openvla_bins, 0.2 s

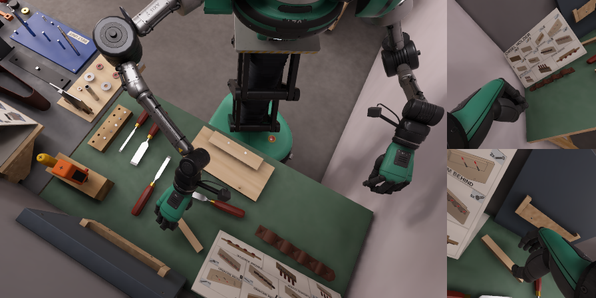R -125 192 768, -5 39 92, -58 74 -35, 41, tips 15 20 124, 21 75 125, 4 77 125, -13 78 122, -28 79 109. L 404 95 732, -12 55 83, 31 -77 55, 0, tips 13 -50 121, 22 -49 125, 3 -49 124, -13 -51 122, -28 -53 110. Base. Camera 1732, 4 -33 -94

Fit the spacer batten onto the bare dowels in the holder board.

127 143 136 132 139 153 109 128 128 128 128 128 128 128 128 128 128 128 128 128 128 128 128 128 128 128 128 128 0 128 128 128 128 128 128 128 128 128 128 128 128 128 128 128 128 128 128
